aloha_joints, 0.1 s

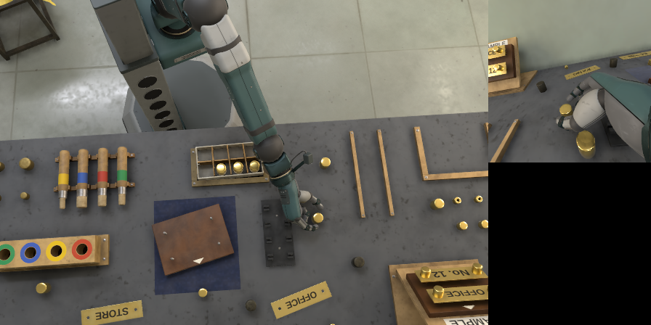R joints 84 38 92 -10 65, 172 -729 38, 60 -51 -62, -65 -76 -1, 24, tips 15 20 124, 16 74 125, 6 43 74. Torso joints 477. Base. Camera -85 -808 1207, 12 24 -96, 91 -41 1
[1.468, 0.664, 1.605, -0.180, 1.135, 0.25, 0.015, 0.020, 0.124, 0.016, 0.074, 0.125, 0.006, 0.043, 0.074, 0.477, 0.000, 0.000, 0.000]

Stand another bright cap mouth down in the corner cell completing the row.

[1.468, 0.669, 1.606, -0.187, 1.136, 0.25, 0.015, 0.020, 0.124, 0.015, 0.074, 0.125, 0.006, 0.043, 0.074, 0.477, 0.000, 0.000, 0.000]
